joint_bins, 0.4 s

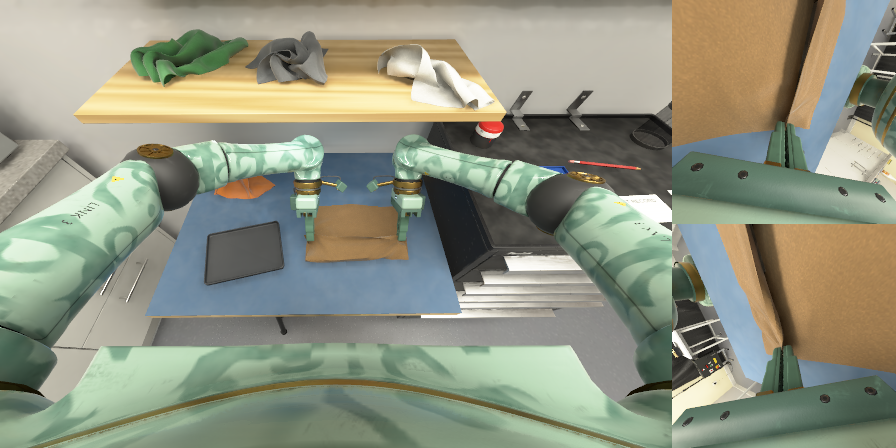R joints 71 24 -89 65 139 -123 -6, 423 -177 850, -58 -1 -82, 82 0 -58, 2. L joints 79 7 -107 54 148 -109 -11, 423 69 849, -58 0 -82, -82 0 58, 2. Torso joints 360. Base. Head 0 58. Camera 127 0 1382, 53 0 -85, 0 -100 0

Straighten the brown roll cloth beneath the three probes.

127 125 128 120 130 126 124 0 126 124 128 119 131 124 125 1 128 128 128 128 128 128
